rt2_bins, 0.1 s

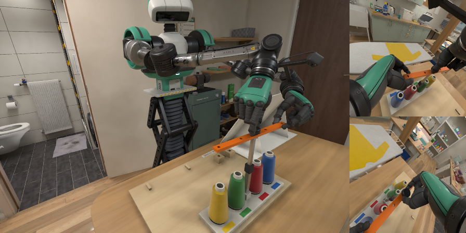R 625 -150 267, -1 0 -100, 26 -97 -1, 11, tips 14 29 124, 15 64 125, 6 45 63, -10 43 56, -22 42 51. L 639 -31 253, -16 -80 -58, -98 19 0, 5, tips 16 -33 124, 16 -61 126, 7 -45 63, -10 -43 56, -22 -42 51. Base. Camera 842 -545 464, -78 51 -36, 56 83 -5

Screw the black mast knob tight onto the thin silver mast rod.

0 128 128 128 128 128 128 255 125 117 134 125 139 135 128 128 128 128 128 128 128 128 128 128 128 128 128 128 128 255 128 128 128 128 128 128 128 128 128 128 128 128 128 128 128 128 128 128
